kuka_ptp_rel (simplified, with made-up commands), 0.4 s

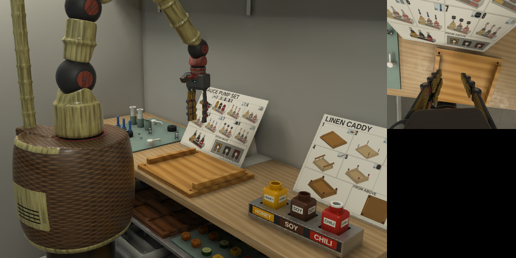R joints 14 11 35 94 -1 41 -6, 545 -130 201, -1 -2 -100, -11 -99 2, 52. Torso joints 342. Base. Camera -926 -1148 664, 78 56 -28, 58 -82 0

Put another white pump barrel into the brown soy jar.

PTP_REL {A1 -9.72, A2 3.89, A3 -1.21, A4 -4.35, A5 0.40, A6 1.81, A7 10.66}
